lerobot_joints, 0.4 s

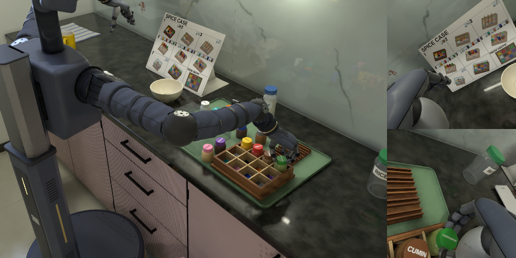R joints 62 99 -74 92 62 -56 60, 410 -690 85, -2 0 -100, 58 -82 -1, 28, tips 15 24 124, 23 67 125, 6 66 125, -10 43 56, -22 41 51. L joints 107 44 -70 116 80 -102 69, 479 149 334, 0 0 -100, -100 0 0, 96, tips 15 12 123, 21 -106 124, 4 -106 125, -13 -107 122, -28 -104 102. Torso joints 634. Base. Camera -621 -1148 960, 63 52 -57, 64 -77 0
{"right_j1.pos": 62.1, "right_j2.pos": 99.3, "right_j3.pos": -74.4, "right_j4.pos": 91.8, "right_j5.pos": 61.5, "right_j6.pos": -56.5, "right_j7.pos": 60.3, "right_grip.pos": 29, "right_thumb_x.pos": 15.1, "right_thumb_y.pos": 23.6, "right_thumb_z.pos": 124.1, "right_index_x.pos": 23.5, "right_index_y.pos": 66.9, "right_index_z.pos": 124.7, "right_middle_x.pos": 6.1, "right_middle_y.pos": 66.5, "right_middle_z.pos": 125.3, "right_ring_x.pos": -10.4, "right_ring_y.pos": 43.0, "right_ring_z.pos": 55.8, "right_little_x.pos": -21.8, "right_little_y.pos": 41.5, "right_little_z.pos": 50.9, "left_j1.pos": 107.1, "left_j2.pos": 44.0, "left_j3.pos": -69.8, "left_j4.pos": 116.3, "left_j5.pos": 79.8, "left_j6.pos": -101.6, "left_j7.pos": 68.8, "left_grip.pos": 100, "left_thumb_x.pos": 15.1, "left_thumb_y.pos": 12.0, "left_thumb_z.pos": 123.1, "left_index_x.pos": 21.1, "left_index_y.pos": -105.7, "left_index_z.pos": 124.2, "left_middle_x.pos": 4.0, "left_middle_y.pos": -106.2, "left_middle_z.pos": 125.3, "left_ring_x.pos": -12.5, "left_ring_y.pos": -106.9, "left_ring_z.pos": 121.6, "left_little_x.pos": -28.1, "left_little_y.pos": -104.4, "left_little_z.pos": 102.2, "t1.pos": 633.6, "forward.pos": 0.0, "left.pos": 0.0, "turn_left.pos": 0.0}

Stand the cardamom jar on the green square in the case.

{"right_j1.pos": 61.3, "right_j2.pos": 99.1, "right_j3.pos": -75.3, "right_j4.pos": 91.7, "right_j5.pos": 60.8, "right_j6.pos": -55.0, "right_j7.pos": 61.6, "right_grip.pos": 14, "right_thumb_x.pos": 15.6, "right_thumb_y.pos": 39.6, "right_thumb_z.pos": 120.5, "right_index_x.pos": 22.7, "right_index_y.pos": 61.6, "right_index_z.pos": 123.6, "right_middle_x.pos": 6.3, "right_middle_y.pos": 56.8, "right_middle_z.pos": 122.2, "right_ring_x.pos": -10.6, "right_ring_y.pos": 43.3, "right_ring_z.pos": 55.6, "right_little_x.pos": -21.2, "right_little_y.pos": 41.0, "right_little_z.pos": 51.2, "left_j1.pos": 107.1, "left_j2.pos": 43.9, "left_j3.pos": -69.8, "left_j4.pos": 116.3, "left_j5.pos": 79.8, "left_j6.pos": -101.6, "left_j7.pos": 68.8, "left_grip.pos": 100, "left_thumb_x.pos": 15.1, "left_thumb_y.pos": 12.0, "left_thumb_z.pos": 123.1, "left_index_x.pos": 21.1, "left_index_y.pos": -105.7, "left_index_z.pos": 124.2, "left_middle_x.pos": 4.0, "left_middle_y.pos": -106.2, "left_middle_z.pos": 125.3, "left_ring_x.pos": -12.5, "left_ring_y.pos": -106.9, "left_ring_z.pos": 121.5, "left_little_x.pos": -28.1, "left_little_y.pos": -104.4, "left_little_z.pos": 102.2, "t1.pos": 633.7, "forward.pos": 0.0, "left.pos": 0.0, "turn_left.pos": 0.0}
